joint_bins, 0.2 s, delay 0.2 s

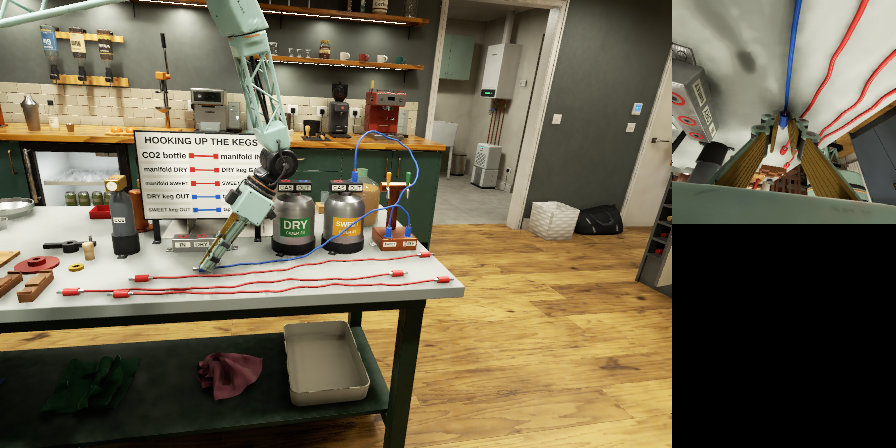R joints -38 64 99 19 52 10, 463 442 30, -56 -12 -82, 20 -98 0, 17. Torso joints 225. Camera 613 -580 497, 18 93 -33, 98 -18 5

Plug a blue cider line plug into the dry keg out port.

128 120 133 128 125 127 0 128
